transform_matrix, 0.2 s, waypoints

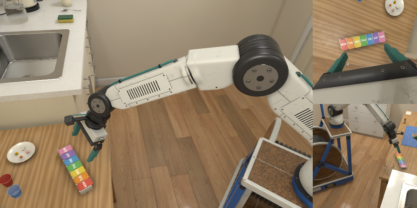R 582 -782 887, 32 -32 -89, -32 -92 21, 109. Camera 872 -307 1554, -63 -39 -67, -55 83 4
matrix: 0.893 -0.321 0.316 0.582 -0.219 -0.923 -0.317 -0.782 0.394 0.214 -0.894 0.887; gripper: 0.109

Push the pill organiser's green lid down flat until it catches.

done
